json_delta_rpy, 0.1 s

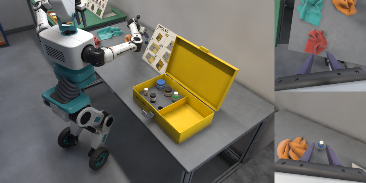R 759 -109 83, 71 -1 -71, -1 -100 0, 50. L 405 266 229, 9 0 -100, -1 -100 0, 56. Base. Camera -745 -1102 994, 62 44 -65, 58 -82 -1

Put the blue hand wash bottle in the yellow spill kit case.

{"right": {"position": {"x": 7.3, "y": -0.4, "z": -8.0}}}
